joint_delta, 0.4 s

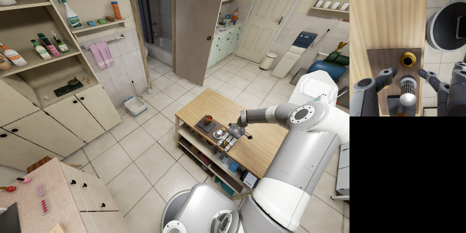R joints 3 52 19 96 -36 43 -149, 618 118 99, -1 1 -100, -98 20 1, 52, tips 0 -38 176, 30 118 163, 0 37 178, -30 125 157. Torso joints 919. Base. Camera 0 202 942, 49 37 -78, 60 -80 0

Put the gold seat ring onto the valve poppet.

R504529493498490470499499t500500500i500506494m500499500r500500500 B500500500
